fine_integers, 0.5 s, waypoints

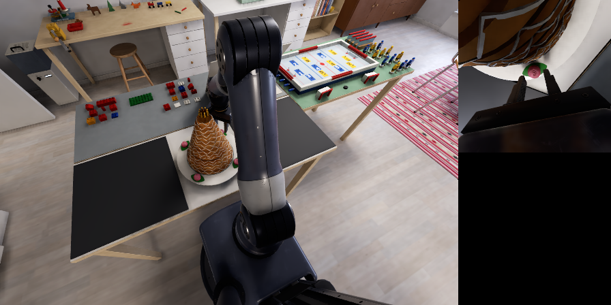R 512 -56 72, 0 0 -100, 74 68 0, 38. Base. Camera 6 125 694, 50 -22 -84, -40 -92 0
51168,-5595,7200,-12598,-28745,18,3808,0,0,0

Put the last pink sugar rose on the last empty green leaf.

49256,-12705,14113,-12601,-28746,7,7808,-3,-1,1
